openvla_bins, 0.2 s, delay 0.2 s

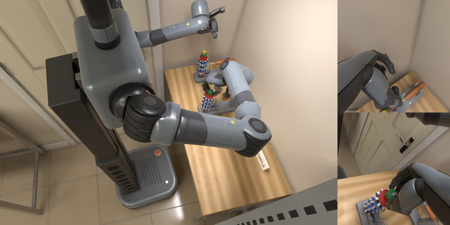R 202 -102 1103, 1 47 88, -76 -58 31, 23, tips 17 27 123, 25 67 124, 6 66 124, -13 40 66. L 241 -400 1170, 45 62 64, -4 74 -68, 17, tips 17 -23 108, 26 -69 109, 6 -44 75, -13 -40 66. Base. Camera 1129, -2 -49 -87

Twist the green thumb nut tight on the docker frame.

127 128 128 129 151 177 17 129 130 127 128 127 128 128 126 128 128 128 127 128 128 128 128 128 128 44 128 128 128 128 128 128 128 128 128 128 128 128 128 128 128
